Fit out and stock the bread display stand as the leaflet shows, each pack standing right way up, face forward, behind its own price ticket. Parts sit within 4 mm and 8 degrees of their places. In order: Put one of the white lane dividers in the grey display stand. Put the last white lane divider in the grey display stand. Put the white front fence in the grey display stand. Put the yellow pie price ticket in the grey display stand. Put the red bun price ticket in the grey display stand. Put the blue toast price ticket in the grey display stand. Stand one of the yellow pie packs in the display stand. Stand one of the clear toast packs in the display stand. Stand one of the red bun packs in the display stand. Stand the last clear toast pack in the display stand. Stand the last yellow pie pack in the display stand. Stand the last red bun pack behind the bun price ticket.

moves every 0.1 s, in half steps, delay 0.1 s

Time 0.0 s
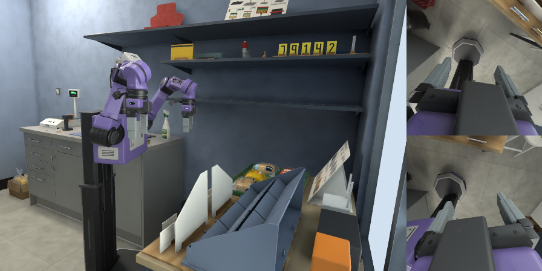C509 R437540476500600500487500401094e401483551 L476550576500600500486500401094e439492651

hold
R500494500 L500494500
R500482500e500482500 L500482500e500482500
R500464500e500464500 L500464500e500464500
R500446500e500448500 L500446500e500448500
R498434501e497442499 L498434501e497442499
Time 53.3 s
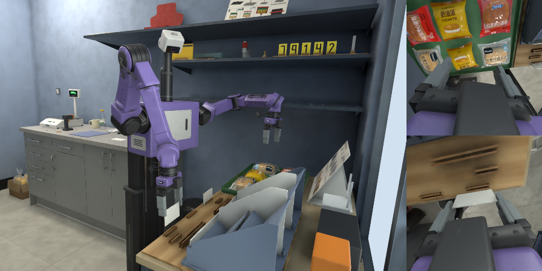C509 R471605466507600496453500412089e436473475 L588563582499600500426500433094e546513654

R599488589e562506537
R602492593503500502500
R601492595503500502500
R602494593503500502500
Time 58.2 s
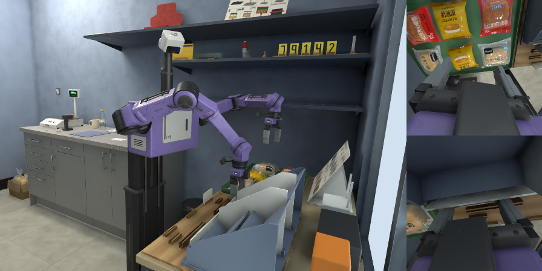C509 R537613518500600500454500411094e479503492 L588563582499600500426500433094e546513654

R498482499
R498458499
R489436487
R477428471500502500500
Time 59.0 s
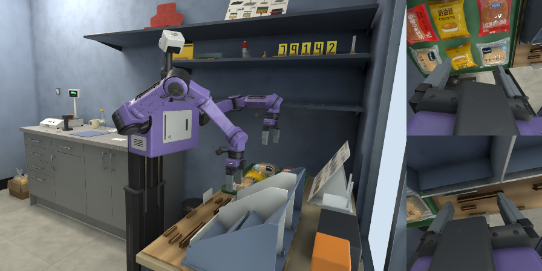C509 R530600509500600500452500412094e471492486 L585565580499600500427500432094e546514654

R413476392502508501500e415462430 L404546438499488497500
R412476391e410466436 L398550437498488499500
R413476392499506502500e408470440 L394550435498488499500
R413476392499508502500e403474444 L396550436498488499500
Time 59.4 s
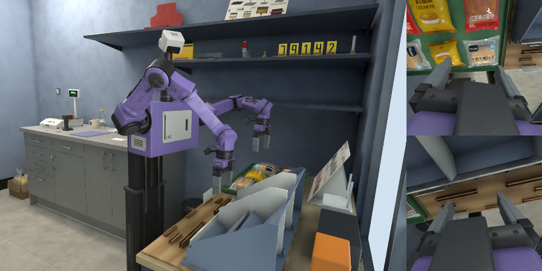C509 R516595492501600501449501414094e457486475 L570572571501600500431501427094e547513652

R413476392499508502500e399480446 L395550433498488499500
R412476391499508502500e396486452 L395552433497488498500
R412476391499508502500e392490456 L394552432496488500500e520442415
R412476391499508502500e392496460 L393552434496488500500e519442401
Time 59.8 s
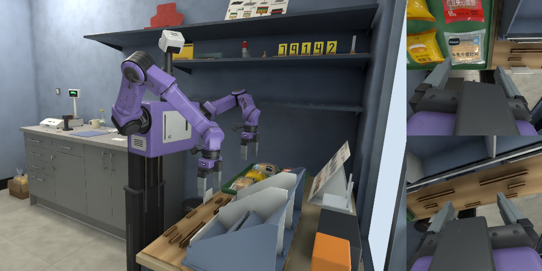C509 R502591474501600500445501416094e441482466 L554581560502600500436501423094e551506643

R413478392499508502500 L394552435497488501500e517446386
R413478392500508500500 L394552435498488499500e515458374
R413478392500508500500 L395550433497488498500e508466365
R413478392499506502500 L395550433497488498500e502474357
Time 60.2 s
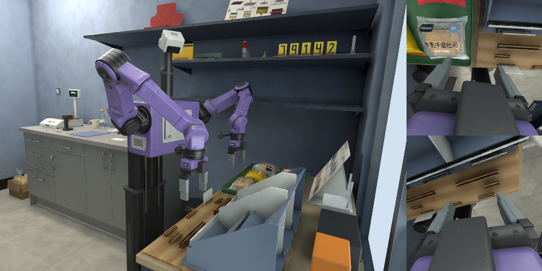C509 R488587457501600500441501419094e423482460 L537589549503600499442501418094e553497625

R422480406499506502500 L395550433496488500500e492484354
R437484424 L395552433497488501500e481492348
R459490450499504502500 L395552433497488501500e470500348
R477494471 L397550434497488498500e461506352
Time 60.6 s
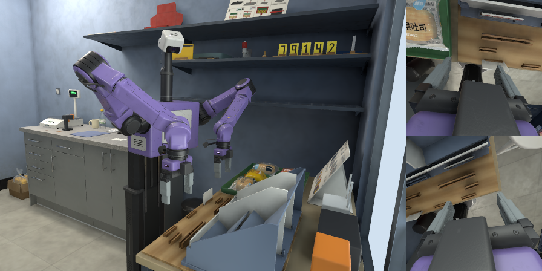C509 R476584443501600501439501421094e407485458 L519598539504600499448501415094e552493601

R491498488 L408544442496490500500
L425536454497492501500
L451524468
hold
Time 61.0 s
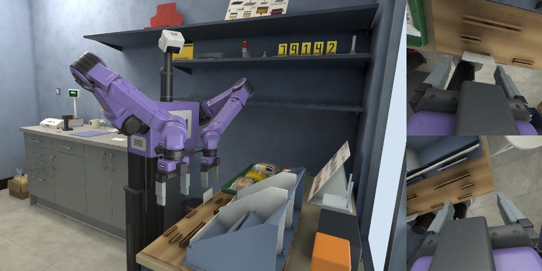C509 R474584440501600500439501421094e404485458 L505605530505600498453501412094e546494579

L490504492
hold
L498500499498500499500
hold
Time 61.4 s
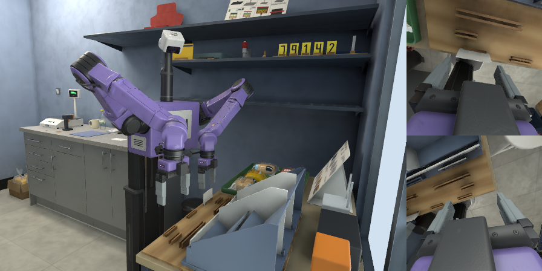C509 R474584440500600500438500421094e405485458 L503606528504600498453500412094e544495575

L500500500
hold
L502506501
L502520501
L502536501498500499500
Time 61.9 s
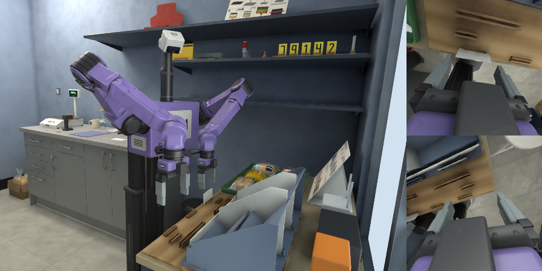C509 R474584440500600500438500421094e405485458 L503606528505600497453500412094e544495575

L500544500e498524474
L500542500e499524477
L502538501e500526479
L503532499e500518484
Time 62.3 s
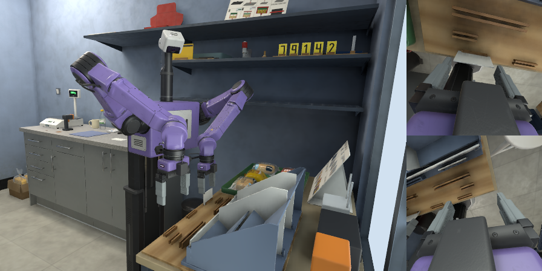C509 R474584440500600500438500421094e405485458 L503612528505600497453500412094e543498571

L502522501e500514488
Le499508493
hold
L500500500
